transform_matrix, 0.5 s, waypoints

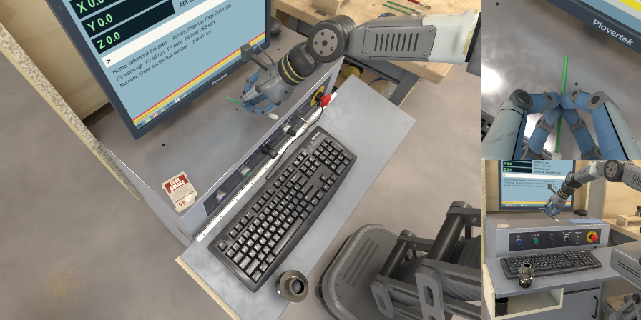R 661 170 1024, 52 31 -80, -14 -89 -43, 6, tips 0 -9 121, 8 0 120, 0 10 121, -8 0 121. Camera 392 498 1498, 34 -37 -86, -75 -66 -1
matrix: 0.845 -0.135 0.517 0.661 -0.331 -0.892 0.307 0.170 0.420 -0.431 -0.799 1.024; gripper: 0.006; thumb: 0.000 -0.009 0.121; index: 0.008 0.000 0.120; middle: 0.000 0.010 0.121; ring: -0.008 0.000 0.121

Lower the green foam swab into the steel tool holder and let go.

matrix: 0.956 0.267 0.125 0.575 0.166 -0.838 0.519 0.215 0.244 -0.475 -0.845 1.040; gripper: 0.002; index: 0.007 0.000 0.120; middle: 0.000 0.007 0.120; ring: -0.006 0.000 0.120
